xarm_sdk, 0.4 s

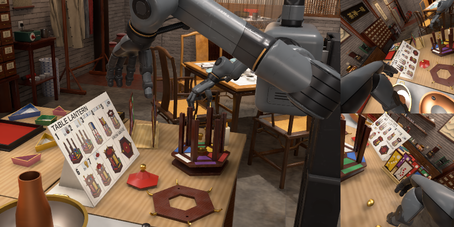R 400 -434 145, 0 0 -100, 89 46 0, 56, tips 17 9 124, 27 82 125, 6 82 125, -13 40 67. L 389 446 473, -1 1 -100, -76 65 1, 96, tips 17 13 122, 29 -105 124, 6 -107 124, -18 -107 121. Base. Camera 80 1247 712, 25 -91 -33, -96 -28 3
right.set_servo_cartesian([400.5, -433.7, 144.5, 179.8, 0.0, 117.1])
right.set_gripper_position(498)
right.move_thumb(17.0, 9.2, 123.8)
right.move_index(26.7, 81.6, 124.8)
right.move_middle(5.6, 82.3, 124.6)
right.move_ring(-13.1, 40.4, 67.0)
left.set_servo_cartesian([388.5, 446.2, 472.8, 179.4, 0.0, -130.7])
left.set_gripper_position(850)
left.move_thumb(16.9, 12.9, 121.9)
left.move_index(28.9, -104.9, 123.9)
left.move_middle(5.6, -106.8, 124.5)
left.move_ring(-18.0, -107.0, 121.0)
base.move(0.0, 0.0, 0.0)

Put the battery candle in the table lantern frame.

right.set_servo_cartesian([294.2, -383.4, 145.7, 179.8, -0.5, 138.9])
right.set_gripper_position(426)
right.move_thumb(17.1, 15.3, 123.3)
right.move_index(26.7, 77.9, 124.3)
right.move_middle(5.6, 78.4, 124.2)
right.move_ring(-13.1, 40.4, 66.4)
left.set_servo_cartesian([388.2, 446.4, 473.2, 179.4, 0.1, -130.7])
left.move_thumb(16.8, 12.6, 122.0)
left.move_index(29.1, -105.9, 123.5)
left.move_middle(5.6, -106.1, 125.1)
